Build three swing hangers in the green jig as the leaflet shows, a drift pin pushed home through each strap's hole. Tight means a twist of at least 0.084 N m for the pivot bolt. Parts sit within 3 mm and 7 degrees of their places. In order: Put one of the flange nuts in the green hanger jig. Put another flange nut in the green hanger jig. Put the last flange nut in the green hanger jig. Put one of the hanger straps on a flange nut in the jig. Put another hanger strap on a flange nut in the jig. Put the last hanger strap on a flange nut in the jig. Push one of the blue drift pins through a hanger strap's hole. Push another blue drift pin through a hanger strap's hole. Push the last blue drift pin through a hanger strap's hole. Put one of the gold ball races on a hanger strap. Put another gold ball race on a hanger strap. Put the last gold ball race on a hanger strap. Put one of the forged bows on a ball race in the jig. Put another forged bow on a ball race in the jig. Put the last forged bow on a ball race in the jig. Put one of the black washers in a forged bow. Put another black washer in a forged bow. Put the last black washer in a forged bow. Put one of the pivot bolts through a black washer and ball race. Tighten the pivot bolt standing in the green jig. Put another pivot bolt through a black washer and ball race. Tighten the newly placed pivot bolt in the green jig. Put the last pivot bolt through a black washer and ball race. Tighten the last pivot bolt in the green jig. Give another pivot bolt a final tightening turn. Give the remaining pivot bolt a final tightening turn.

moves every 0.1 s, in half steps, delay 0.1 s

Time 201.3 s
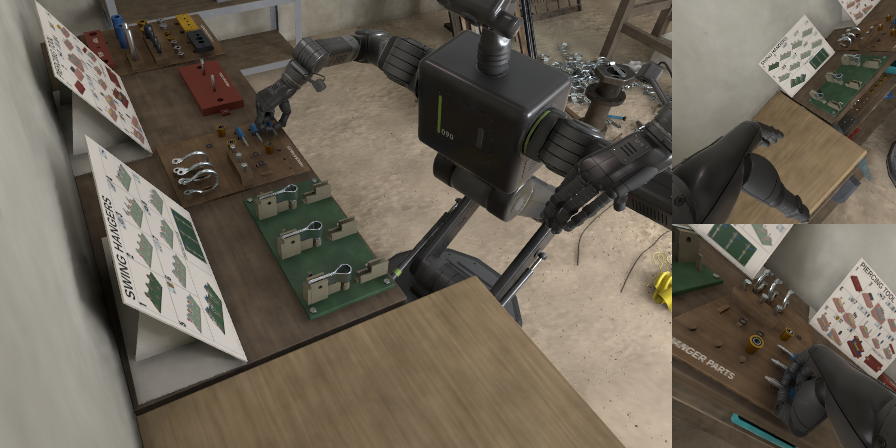C545 R463712551490599495411489456000t518537605i519554608m507544564r490541557l479541552e531689627 L598637398500600500598500521096t515512623i521394624m504394625r487393622l472396602e666651399

R479458424502500498500e387448474
R491466398502500498500i504482486r499502499l500501499e374428461
R504472385500500496500
R514476384
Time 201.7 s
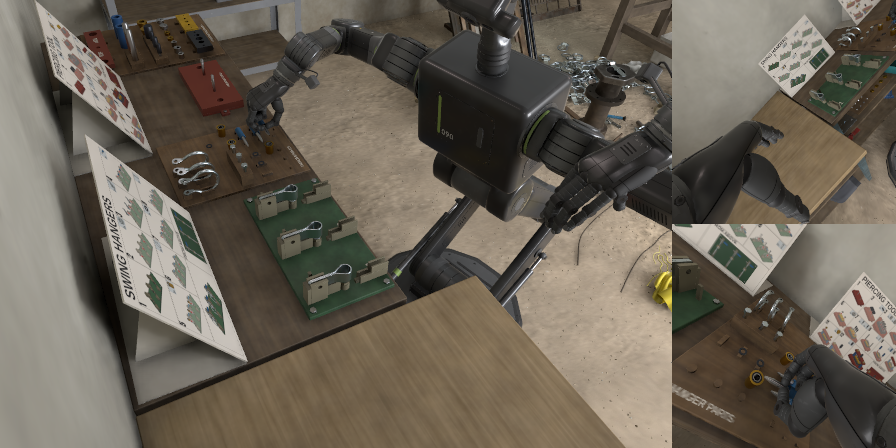C545 R460704537492600496410491456000t518537605i519554608m507545563r490542556l478541551e510679622 L597637398500600500598500521096t515512623i521394624m504394625r487393622l472396602e666651399

R526482385500500498500
R536484388500500498500
R549486391500500498500
R555486397500500498500e429404380
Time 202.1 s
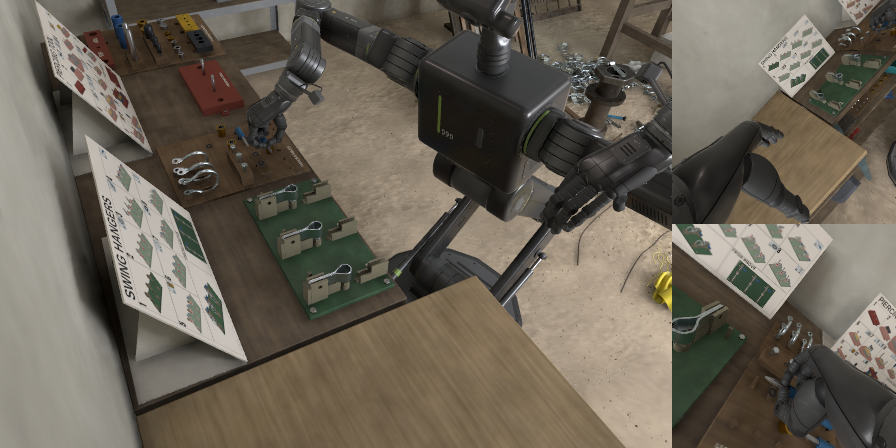C545 R465700514494600496410493456000t518537605i519554608m507545563r490543556l478542550e488657606 L597637398500600500598500521096t515512623i521394624m504394625r487393622l472396602e666651399

R555488395500500498500e442406365
R547488394500500496500e458416359
R539490390
R530492387
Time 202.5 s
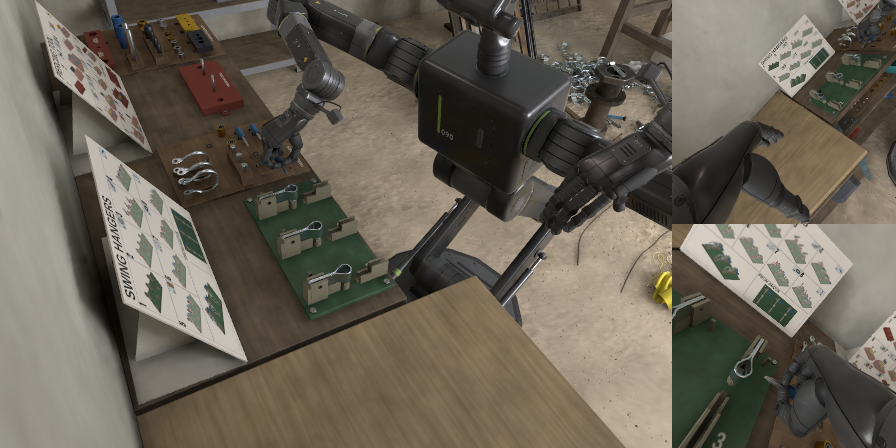C545 R476698492495600497410494457000t518537605i519554608m507545563r490543556l478542550e475639579 L597637398500600500598500521096t515512623i521394624m504394625r487393622l472396602e666651399

R526494387498500498500
R524494385498502496500e501474371
R524496387e510478379
R524496387500500498500e518486380
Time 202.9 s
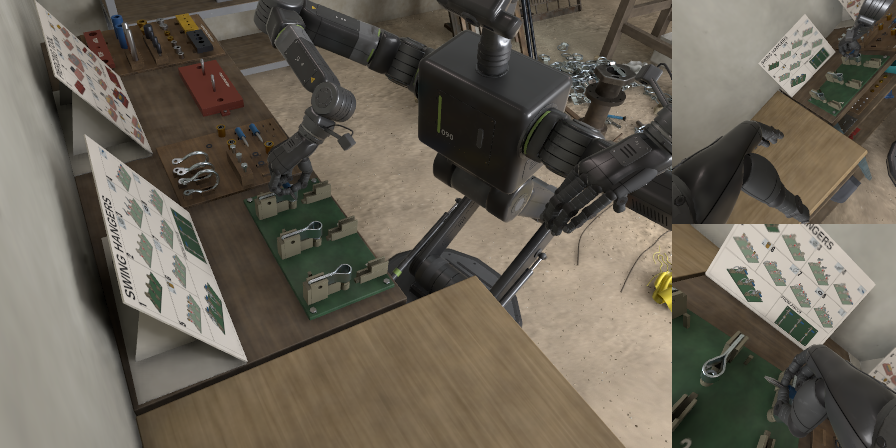C545 R481697468497600496410496457000t518537605i519554608m507545563r490543556l478542550e473631551 L597637398500600500598500521096t515512623i521394624m504394625r487393622l472396602e666651399

R526498387500500498500e522498384
R526500387500500496500e527504391
R524502389
R521504396498500498500
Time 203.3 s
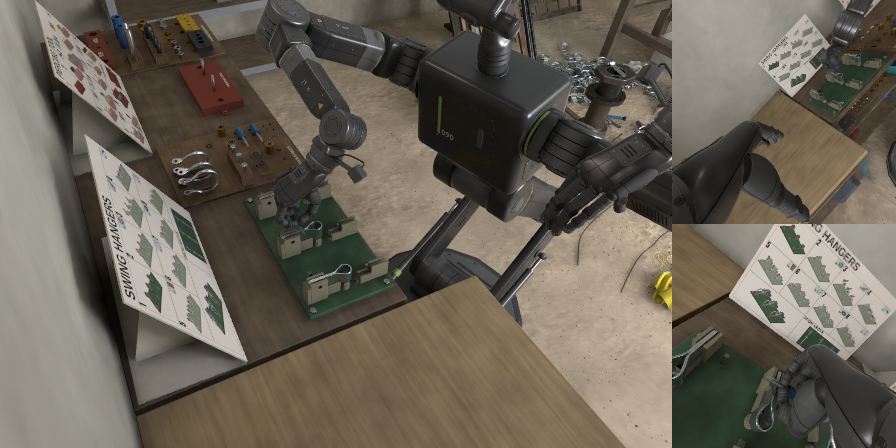C545 R487697445500600497409499458000t518537605i519554608m507545563r490543556l478542550e477630527 L597637397500600500598500521096t515512623i521394624m504394625r487393622l472396602e666651399

R517516422498500498500
R510528453
R502536482
R500536496e503516486
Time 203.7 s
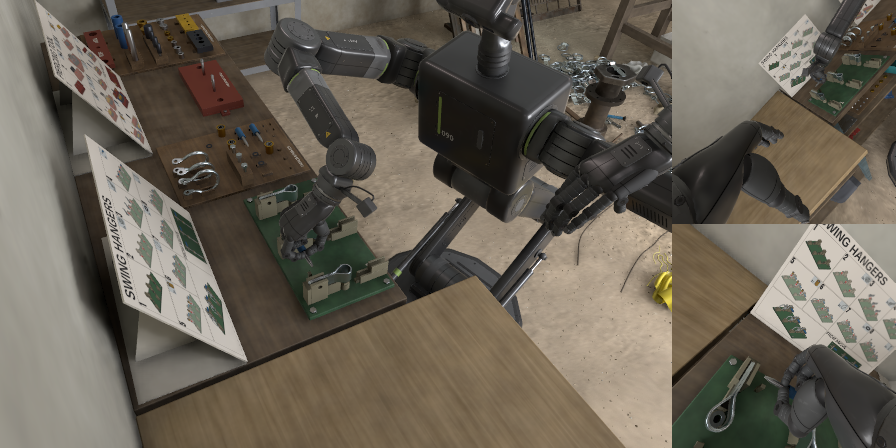C545 R491701427501600497409500458000t518537605i519554608m507545563r490543556l478542550e483635512 L598637397500600500598500521096t515512623i521394624m504394625r487393622l472396602e666651399

R500524502
Rt502517491i504482485
hold
hold
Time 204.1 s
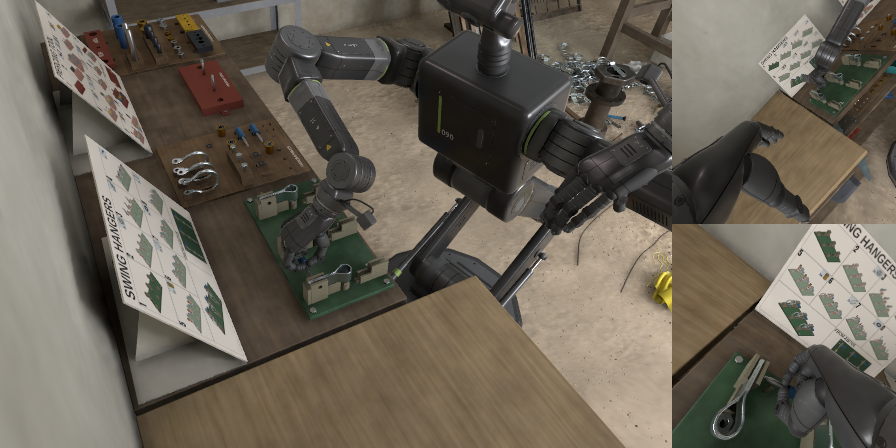C545 R491707426501600497409500458000t518537605i519554608m507545563r490543556l478542550e483637510 L597637398500600500598500521096t515512623i521394624m504394625r487393622l472396602e666651399

hold
hold
hold
R501494506
hold
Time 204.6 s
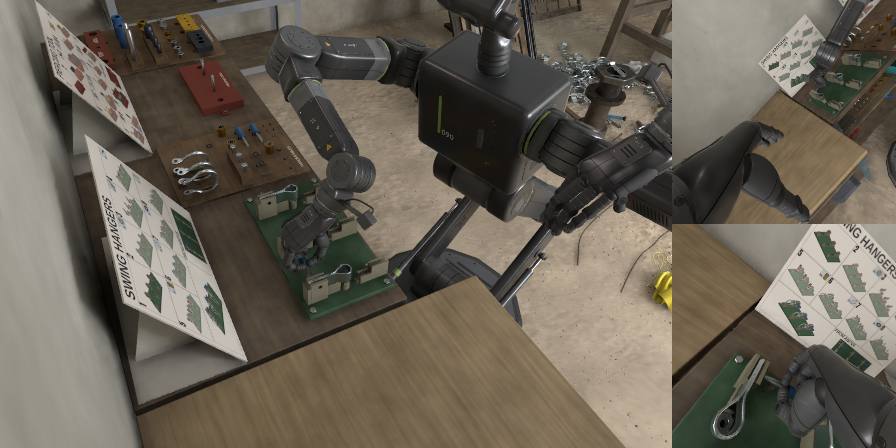C545 R491706427501600497409500458000t518537606i519554608m507545563r490543556l478542550e483637510 L597637397500600500598500521096t515512623i521394624m504394625r487393622l472396602e666651399

hold
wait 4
R504498498502500500500
R509498491504500500500
R509498487
